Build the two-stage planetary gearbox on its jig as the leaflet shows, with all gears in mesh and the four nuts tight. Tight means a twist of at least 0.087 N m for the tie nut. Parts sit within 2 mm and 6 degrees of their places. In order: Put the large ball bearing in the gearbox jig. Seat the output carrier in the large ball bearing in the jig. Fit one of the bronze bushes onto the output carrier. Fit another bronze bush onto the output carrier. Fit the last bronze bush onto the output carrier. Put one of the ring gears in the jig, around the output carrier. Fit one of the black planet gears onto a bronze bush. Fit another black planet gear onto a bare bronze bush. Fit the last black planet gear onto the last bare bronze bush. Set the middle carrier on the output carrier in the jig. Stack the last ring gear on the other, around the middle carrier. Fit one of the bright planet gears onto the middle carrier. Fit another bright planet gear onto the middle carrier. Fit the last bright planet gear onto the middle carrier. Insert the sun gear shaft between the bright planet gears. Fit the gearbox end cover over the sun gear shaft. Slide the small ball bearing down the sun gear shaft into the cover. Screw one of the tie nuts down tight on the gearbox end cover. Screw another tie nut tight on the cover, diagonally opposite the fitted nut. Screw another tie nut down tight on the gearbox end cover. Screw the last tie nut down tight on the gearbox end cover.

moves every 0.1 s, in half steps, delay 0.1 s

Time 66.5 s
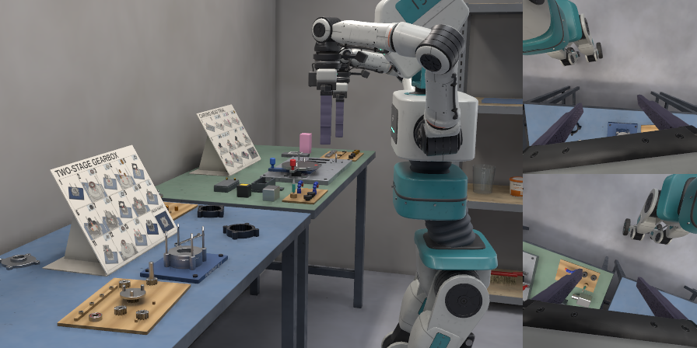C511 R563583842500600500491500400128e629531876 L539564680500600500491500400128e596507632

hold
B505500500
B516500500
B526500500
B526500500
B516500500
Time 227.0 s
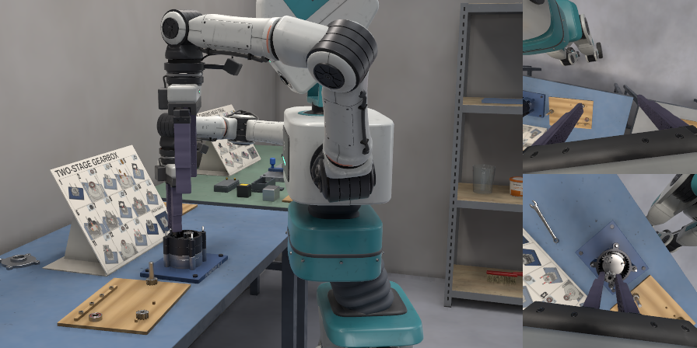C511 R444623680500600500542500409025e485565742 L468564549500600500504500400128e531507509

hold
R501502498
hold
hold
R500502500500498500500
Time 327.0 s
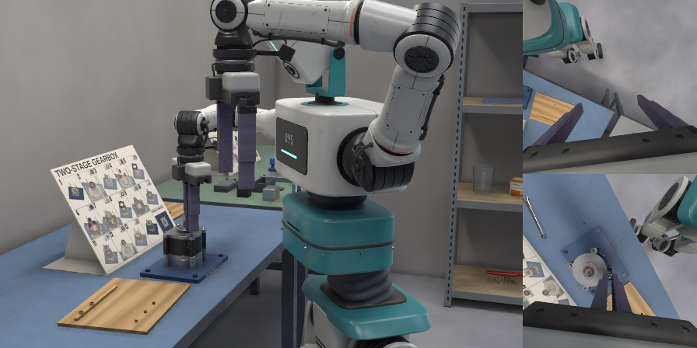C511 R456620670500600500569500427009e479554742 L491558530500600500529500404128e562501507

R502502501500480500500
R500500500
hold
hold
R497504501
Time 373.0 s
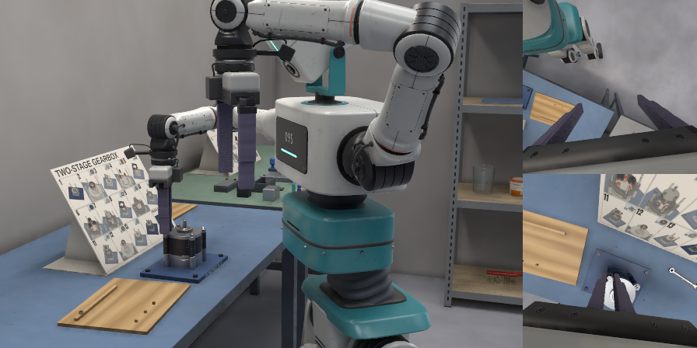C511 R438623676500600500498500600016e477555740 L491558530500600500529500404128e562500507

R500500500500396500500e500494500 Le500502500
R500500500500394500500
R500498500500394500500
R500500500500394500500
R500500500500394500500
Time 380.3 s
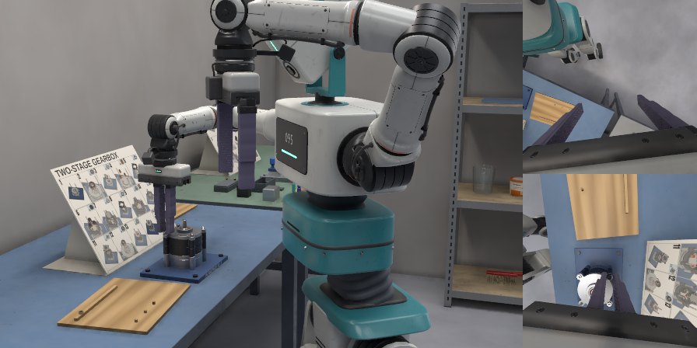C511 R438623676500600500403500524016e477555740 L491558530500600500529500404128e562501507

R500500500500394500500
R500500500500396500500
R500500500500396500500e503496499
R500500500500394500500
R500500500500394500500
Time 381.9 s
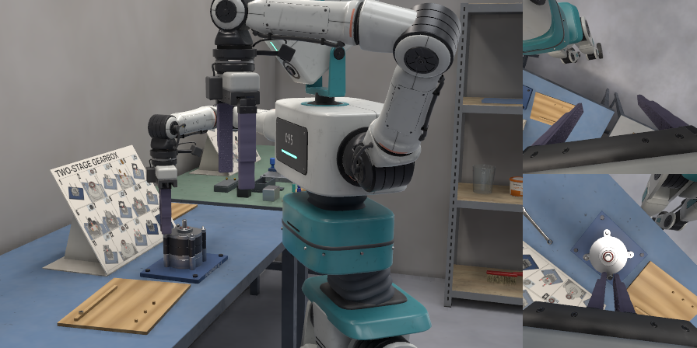C511 R438623675500600500527500404009e477555740 L491558530500600500529500404128e562501507

hold
hold
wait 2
R499500502500546500500
R499500502500590500500
R499500502500604500500
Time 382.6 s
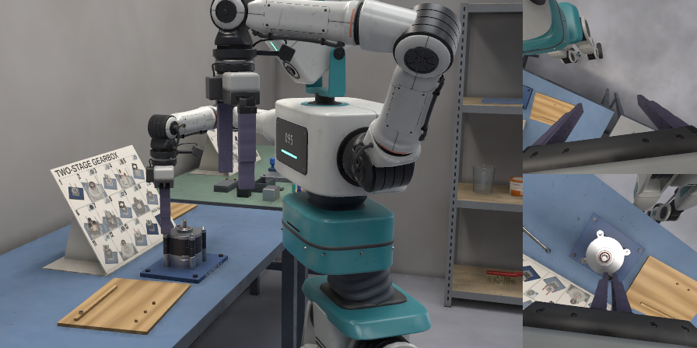C511 R438623675500600500493500400009e477555740 L491558529500600500529500404128e562501507

R499500502500606500500
R499500502500606500500
R499500502500604500500e503496499
R500500500500604500500
R500500500500606500500
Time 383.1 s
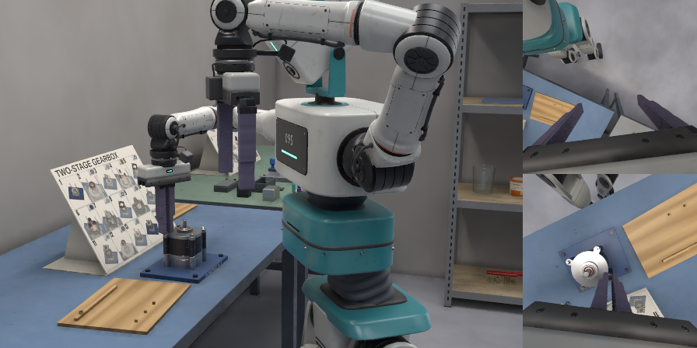C511 R438623675500600500418500443009e477555740 L491558529500600500529500404128e562501507

R500500500500606500500
R499500502500606500500
R499500502500606500500
R499500502500606500500e503494499
R499500502502606501500
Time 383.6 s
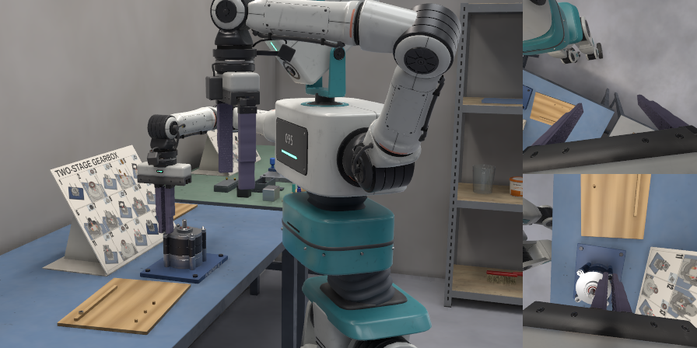C511 R439623675500600500408500539009e477556740 L491558529500600500529500404128e562501507

R497500501502606501500
R497500501500606500500
R499500502500606500500
R499500502502606501500
R499500502502606501500e501496498
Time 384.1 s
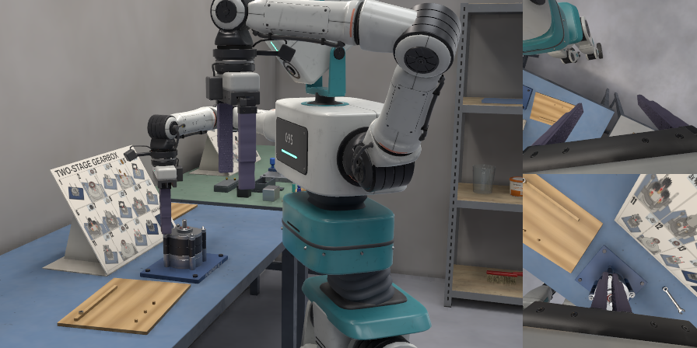C511 R439623675500600500495500600009e477555740 L491558529500600500529500404128e562501507

R499500502500604500500
R499500502500604500500
R499500502502606501500
R499500502502606501500
R499500502500606500500
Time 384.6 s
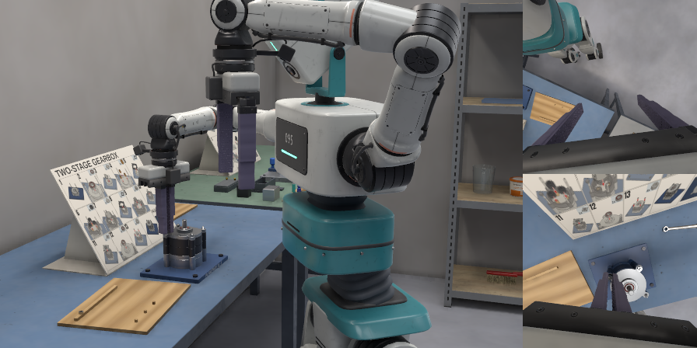C511 R439623675500600500575500566009e477555740 L491558530500600500529500404128e562501507

R499500502500606500500e501494498
R499500502500606500500
R499500502500598500510
R499500502501560498507
R499500502501522498500
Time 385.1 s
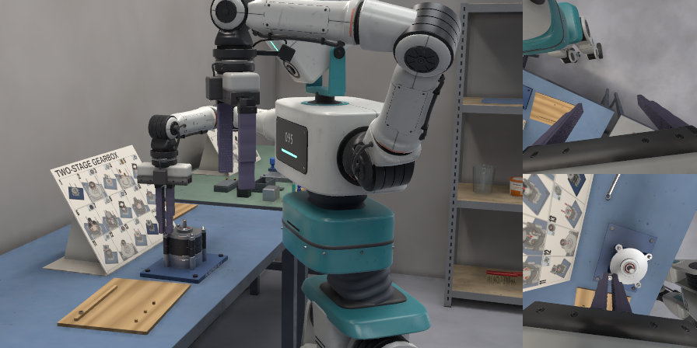C511 R438623675500600500597500476009e477555740 L491558529500600500529500404128e562501507

hold
R500500500500492500500
R500500500502454501500
R500500500502414501500
R500500500500396500500
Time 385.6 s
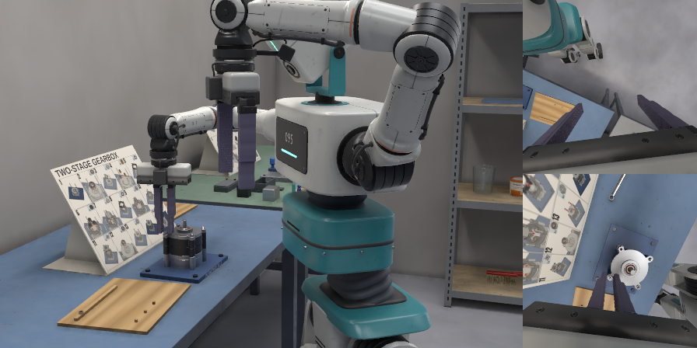C511 R438623676500600500600500508016e476555740 L491558530500600500529500404128e562501507

R500500500500394500500
R500500500500394500500e502494501 Le500502500
R501500498500394500500
R500498500500396500500
R502500501500394500500
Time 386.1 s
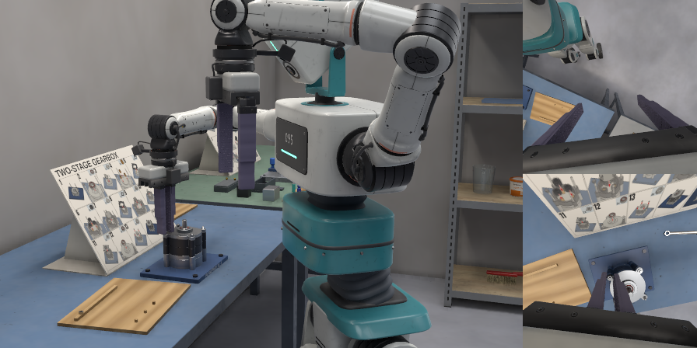C511 R438623675500600500547500588016e476555740 L491558530500600500529500404128e562501507

R500500500500394500500
R500500500500394500500
R500500500500394500500
R500500500500396500500e503496499
R500500500500396500500
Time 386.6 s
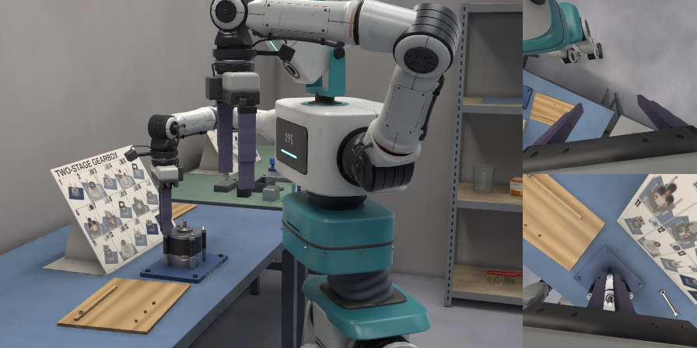C511 R438623676500600500451500587016e477555740 L491558530500600500529500404128e562501507

R498500499500394500500
R500502500500394500500
R500500500500394500500
R500500500500394500500e503496499
R500500500500394500500
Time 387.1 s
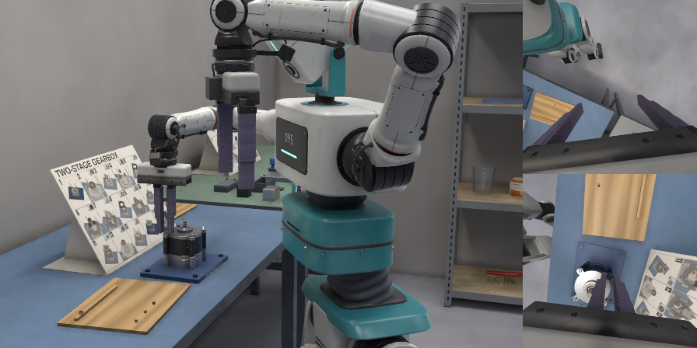C511 R438623675500600500401500514016e477556740 L491558530500600500529500404128e562501507

R500500500500394500500
R500500500500396500500
R500500500500396500500
R500500500500394500500
R500500500502394501500e501496498
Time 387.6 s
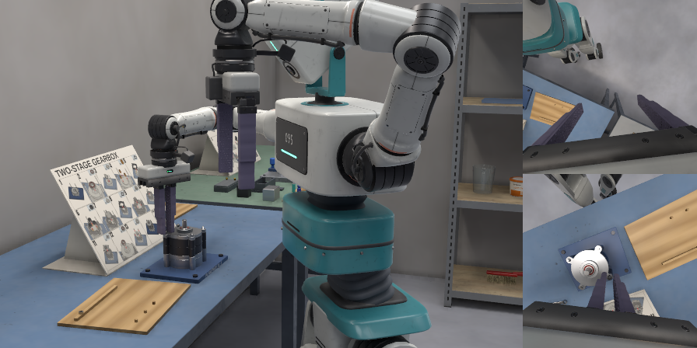C511 R438623675500600499435499424016e477556740 L491558530500600500529500404128e562501507

R500500500502394501500
R500500500501394498500
R502502501501402498500
R500500500500440500500
R500500500500480500500
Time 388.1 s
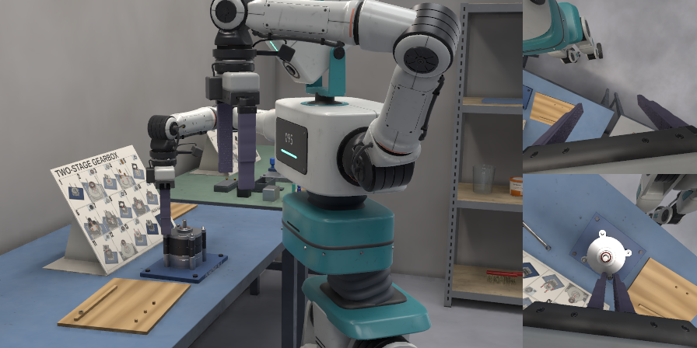C511 R438623675500600500525500403016e477556740 L491558530500600500529500404128e562501507

R500500500500496500500
R500500500500500500484
hold
hold
hold
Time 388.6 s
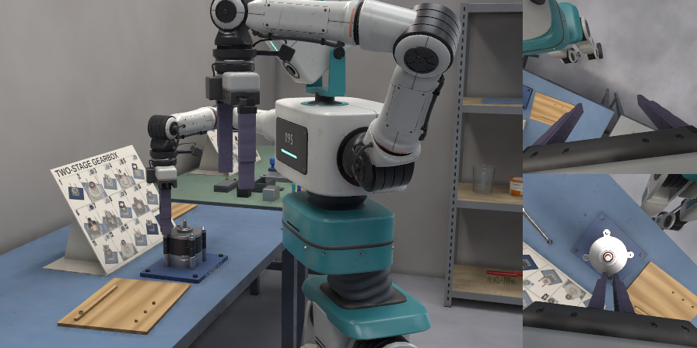C511 R438623675500600500527500404009e477556740 L491558530500600500529500404128e562501507

R499500502
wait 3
R499500502500544500500
R499500502500590500500e501496498
R499500502502606501500
R499500502502606501500
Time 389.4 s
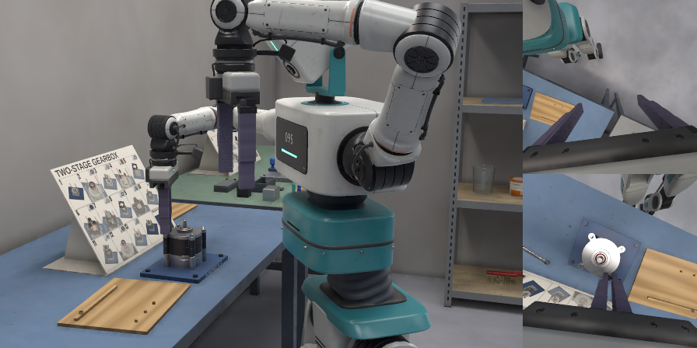C511 R438623675500600500484500401009e477555740 L491558530500600500529500404128e562501507

R499500502500606500500
R499500502500606500500
R499500502500608500500e500494500 Le500502500
R499500502500608500500
R499500502500606500500
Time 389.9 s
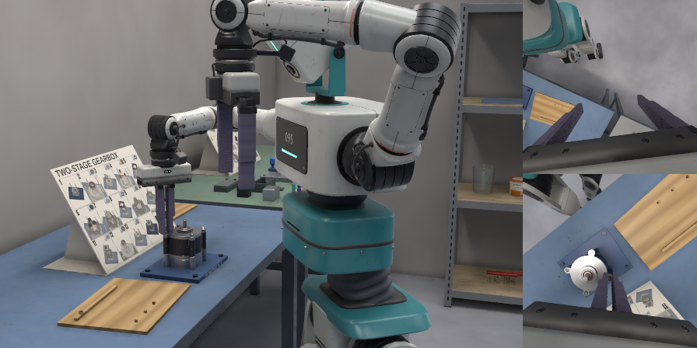C511 R438623675500600500404500470009e477555740 L491558529500600500529500404128e562501507

R499500502500606500500
R499500502502606501500
R499500502502606501500
R499500502500606500500
R499500502500608500500e503496499
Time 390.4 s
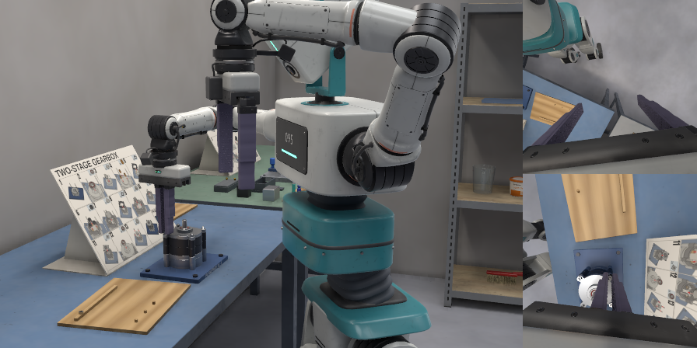C511 R439623675500600500424500565009e477556740 L491558529500600500529500404128e562501507

R499500502502608501500
R499500502502606501500
R499500502500606500500
R499500502500606500500
R499500502500606500500
